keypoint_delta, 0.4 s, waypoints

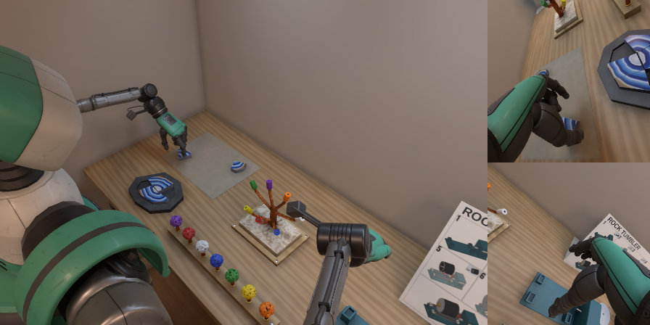R 203 636 418, 0 100 0, 70 0 71, 96, tips 15 -12 123, 21 106 124, 4 106 125, -13 107 122, -28 104 102. L -258 832 1028, -1 100 -1, -86 0 51, 42, tips 15 -8 124, 15 -86 125, 7 -44 74, -10 -40 66, -21 -40 59. Base. Camera 1678, -1 66 76, 100 1 0

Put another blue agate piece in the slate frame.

R500500500 L516512538502501463509499543t500500500i500501500m500500500r500500501l500500500 B500500500
